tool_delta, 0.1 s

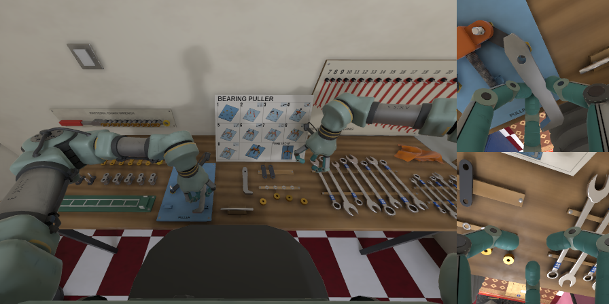R 318 468 378, 0 100 0, 97 0 -25, 35, tips 0 -26 133, 22 13 133, -22 13 133. L -103 500 264, 7 100 1, 100 -7 5, 13, tips 0 25 146, 8 -6 144, -7 -5 144. Base. Head 0 46. Camera 567, 0 73 69, 100 0 0

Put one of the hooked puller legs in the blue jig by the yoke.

R500500500500500500501t500500500i501500500m500500500 L500500501500501500487t500489496i500507499m501509497 B500500500
